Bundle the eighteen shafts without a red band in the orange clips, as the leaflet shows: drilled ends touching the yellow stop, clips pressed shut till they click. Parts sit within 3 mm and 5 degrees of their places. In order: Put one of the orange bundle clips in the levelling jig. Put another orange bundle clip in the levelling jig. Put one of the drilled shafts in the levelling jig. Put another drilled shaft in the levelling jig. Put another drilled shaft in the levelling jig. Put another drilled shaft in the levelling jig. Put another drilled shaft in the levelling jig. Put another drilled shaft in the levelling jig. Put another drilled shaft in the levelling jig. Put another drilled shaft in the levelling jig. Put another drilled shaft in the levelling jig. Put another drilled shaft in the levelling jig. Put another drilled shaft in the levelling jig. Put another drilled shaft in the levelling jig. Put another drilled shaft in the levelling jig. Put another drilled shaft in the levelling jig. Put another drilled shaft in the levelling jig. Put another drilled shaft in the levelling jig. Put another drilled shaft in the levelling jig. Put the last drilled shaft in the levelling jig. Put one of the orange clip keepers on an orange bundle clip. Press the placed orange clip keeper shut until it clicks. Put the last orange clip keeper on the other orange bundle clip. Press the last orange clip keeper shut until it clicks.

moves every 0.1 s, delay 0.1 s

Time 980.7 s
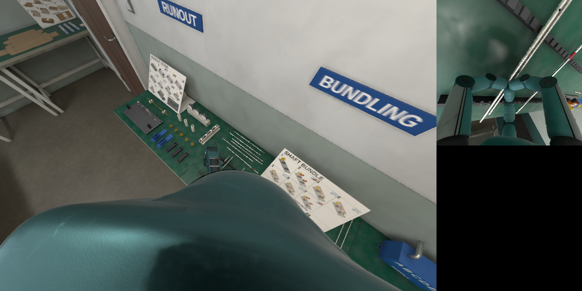C561 R500723326530592473568460438003t500487637i508504637m494504638e502642269

R524472494500492501500
R537471491500489501500i492495493m510494492
R547473485500485500500t500508495i491495492m510494491
R553477480500482500500
R553484476499481501500t500509494i490494491m511494490
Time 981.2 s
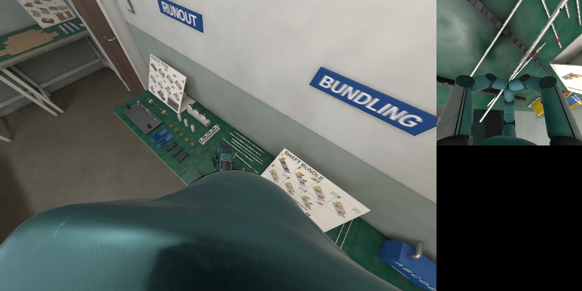C561 R520709320534592482581462455003t500487637i507504637m494503638e506644257

R552491473499481501500
R550497471500481500500
R547500469500481500500
R545501466499481500500
R544501464499481500500
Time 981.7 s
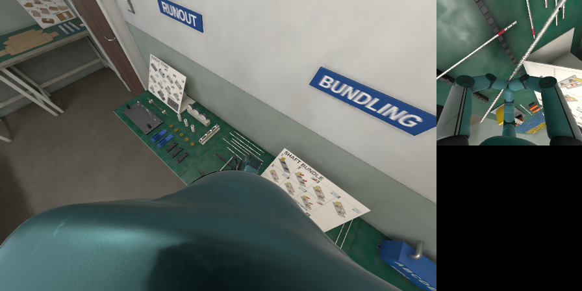C561 R546707304536593495592464486002t500487637i507504637m494503638e506645249

R542501463499481499500
R541501461499481498500
R539502459499481497500
R538502457499482497500
R536502454499482498500
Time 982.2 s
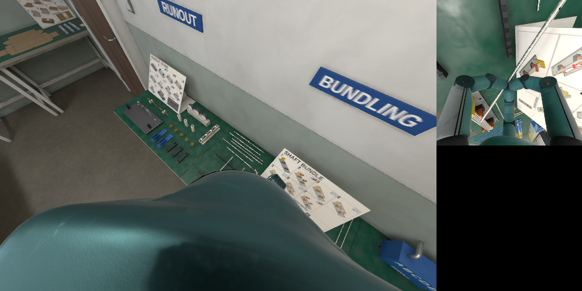C561 R568707283537592509591462519002t500487637i507504637m494503638e505645248

R535501453499482498500
R534501450499483499500
R532501447498483502500
R529500444495484505500
R526500442493484508500
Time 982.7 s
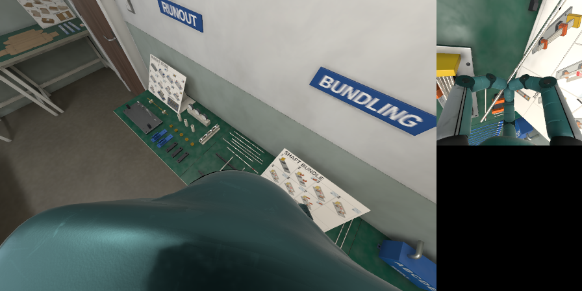C561 R584707256530594519581465547002t500487637i507504637m494503638e516644248

R522501440490484511500
R518503439488485513500
R513507444487487513500
R508512453487489512500
R504515468490492508500
